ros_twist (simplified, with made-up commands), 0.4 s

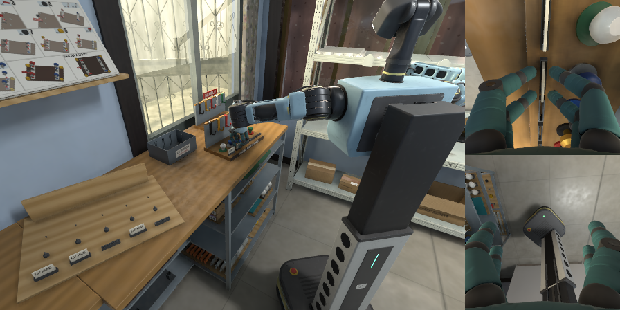R 347 -301 271, 0 0 -100, -68 -73 0, 112, tips 19 -66 131, 19 66 131, -19 66 131, -19 -66 131. L 523 395 59, 0 -1 -100, 71 71 0, 15, tips 19 16 131, 19 -15 131, -19 -16 131, -19 15 131. Base. Camera -597 622 676, 84 -14 -52, -16 -99 0

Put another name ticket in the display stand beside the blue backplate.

right_twist: {linear: {x: 0.000, y: 0.000, z: 0.000}, angular: {x: 0.00, y: 0.00, z: 0.00}}
right_gripper: {position: 0.112}
right_thumb: {thumb_x: 0.000, thumb_y: 0.000, thumb_z: 0.000}
right_index: {index_x: 0.000, index_y: 0.000, index_z: 0.000}
right_middle: {middle_x: 0.000, middle_y: 0.000, middle_z: 0.000}
right_ring: {ring_x: 0.000, ring_y: 0.000, ring_z: 0.000}
left_twist: {linear: {x: -0.003, y: 0.007, z: 0.075}, angular: {x: 0.00, y: 0.00, z: -0.09}}
left_gripper: {position: 0.015}
left_thumb: {thumb_x: 0.000, thumb_y: 0.000, thumb_z: 0.000}
left_index: {index_x: 0.000, index_y: 0.000, index_z: 0.000}
left_middle: {middle_x: 0.000, middle_y: 0.000, middle_z: 0.000}
left_ring: {ring_x: 0.000, ring_y: 0.000, ring_z: 0.000}
cmd_vel: {linear: {x: 0.000, y: 0.000}, angular: {z: 0.000}}
